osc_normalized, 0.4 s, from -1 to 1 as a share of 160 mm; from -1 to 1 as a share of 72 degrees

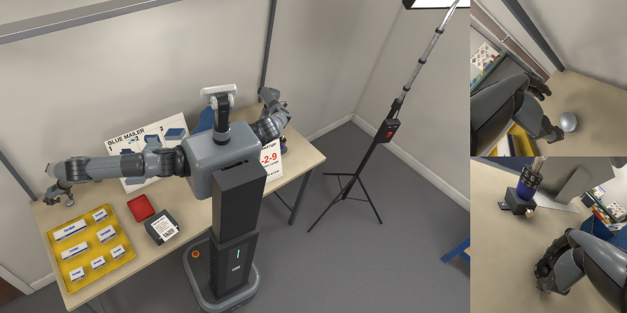R 458 -503 877, 0 0 -100, -61 79 0, 37, tips 16 15 124, 26 69 125, 6 68 124, -13 40 66. L 401 683 924, 0 0 -100, -20 -98 0, 71, tips 17 -3 124, 28 -90 125, 6 -90 125, -13 -40 66. Base. Camera -695 363 2290, 56 -32 -76, -44 -89 5

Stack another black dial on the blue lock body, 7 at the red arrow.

[-0.056, 0.001, 0.192, -0.001, -0.003, -0.081, 0.57, 0.006, 0.037, -0.007, -0.006, -0.030, -0.005, 0.000, -0.025, -0.001, 0.000, 0.000, -0.022, 0.000, 0.000, 0.000, 0.000, 0.000, 0.000, -0.47, 0.000, 0.000, 0.000, 0.000, 0.000, 0.000, 0.000, 0.000, 0.000, 0.000, 0.000, 0.000, 0.000, 0.000, 0.000]
